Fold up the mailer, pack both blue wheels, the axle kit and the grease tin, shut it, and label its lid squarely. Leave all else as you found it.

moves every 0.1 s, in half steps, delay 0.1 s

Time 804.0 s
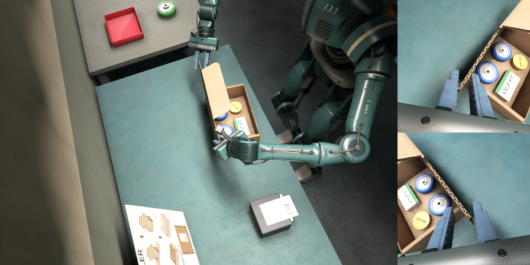C560 R474777478479571433405501530028e515732584 L490778396456571555578499562016e589740365

R531500493500524500497e508520501 L523500518500476500500
R532500489500546500500e507538488 L523502522500454500497
R530496484499558502497 L524500527500442500500
R523494479499562502500 L519500529500440500497e535502494
R520494478497564501497 L512500530500440500500e517536511
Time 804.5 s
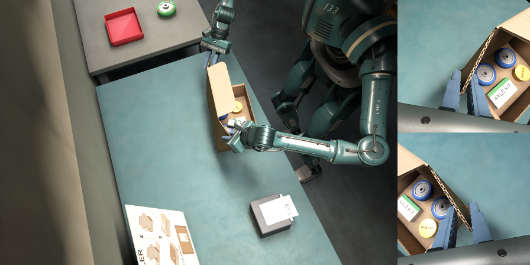C560 R482777477461572442417500556020e517739582 L497778400442572539556500583011e601737361

R517496474497566501500 L506500528500436500497e499568530
R516496476499562502497 L504498523502438501500e486570535
R510498487500536500500 L500498511501462503500
R502500494500510500497
hold
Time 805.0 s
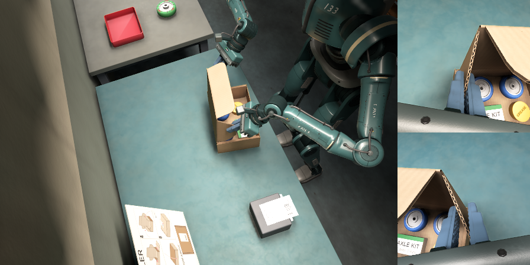C560 R486777472437571468455500589014e513750563 L499778406431572506509501600002e602750366

R500500500500500500497 L500498500502500501500
hold
R499500502502502501497
hold
R496500505
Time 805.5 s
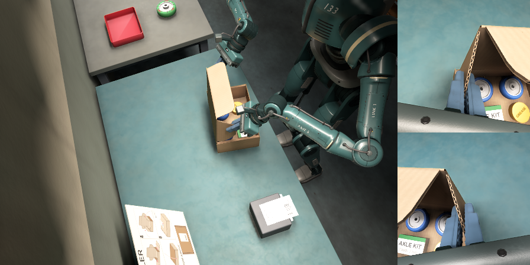C560 R486777471438571468455501589004e513750562 L499778407431572507510500600002e601750366

R500500500500500500500 L500500500500500500500
R500500500500500500497
hold
hold
R499500502498502499506
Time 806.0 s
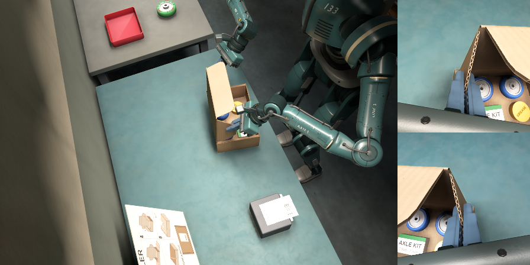C560 R486777471438571468454500589002e513750562 L499778407431572507511500599002e601750366

R500500500498508499500 L501500503500494500500
R503500493498536499500 L501500509502468501500
R506500485497560501500 L502498516501442503500
R506500485497554501500 L500498515501446503500
R504500489500532500519 L499498508501466503519
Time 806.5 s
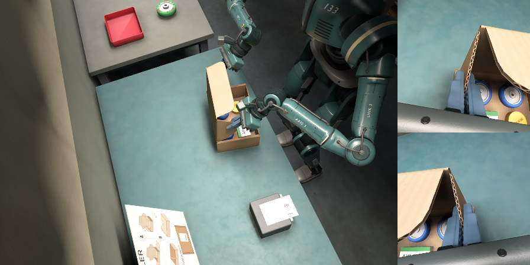C560 R487777468431571487481500598003e513756546 L499778410431571488483500599002e594758373

R503500499500514500500
R504498500500500500500 L503496503500500500500
R510490508500488500500e492486520 L512490496500512500500
R519478518501480498500e492482538 L523478492500520500500
R528466528500478496500 L536466486503522497500
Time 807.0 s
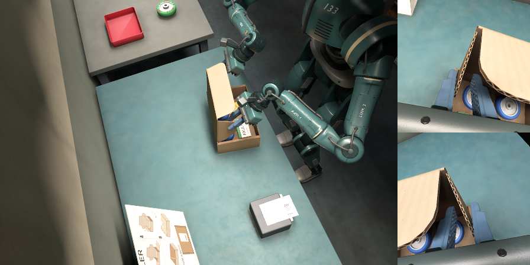C560 R488776469430571490487501599022e513755546 L500777410432571484477500597022e594758373

R529460535497480492497 L542460480507520494497
R521466540492484482500 L538466470515516484500
R510476545486490469497 L526476461523512475497
R494492547483496455500 L510490452533506466500
R482504547481498445497 L500500451540500458497
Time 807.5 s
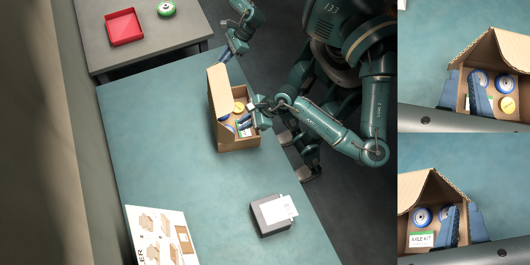C560 R494767478443578475472511595016e513751561 L509768403438579503492490599016e605745364

R472508543475500443500 L489506451545500456500
R467510534472500446497 L479508460546500460497
R456514513470498456500 L463510473544502470500
R445516491469496469497 L446514485542504482497
R443518475473496481500 L437518501533504494500
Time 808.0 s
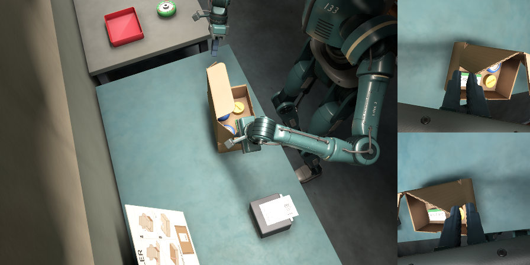C560 R485769487488586450485548586005e521751578 L503769391471586542484452586005e589744367

R449516465478498491497 L438518514523502501497
R468512468486498499500 L457512517514500503500
R485506477 L476506512
R496502488 L489502506
R499500497500500500500
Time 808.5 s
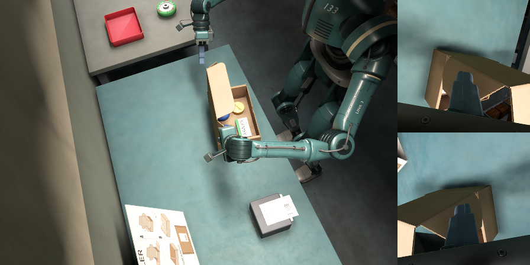C560 R475772481494578438486561578000e520754573 L492773394472578556485439578000e580746372

L500500500500500500500
R500500500
R501500496 L501500503
R511500487500502500500 L503500525500504500500
R521500478500504500500 L504502549500506500500
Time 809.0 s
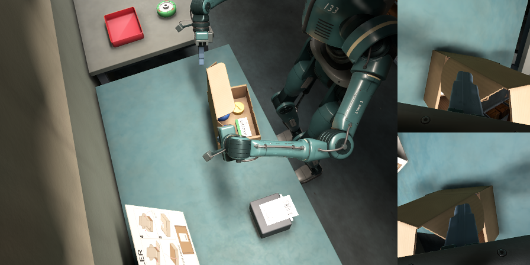C560 R475772480494578438486561578000e519754572 L492773395472578556485439578000e580746372

R526500472500506500500 L501502552500506500500
R525500469 L498500542
R518500466500502500500 L496498533
R509500467 L496498526
R507498466 L498500516
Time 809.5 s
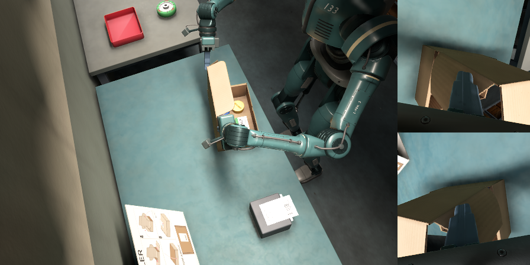C560 R480772472492579439489561579000e518756567 L492773406474578557488439578000e578748374

R505498470 L497500507
L499500504
R504498489
hold
hold
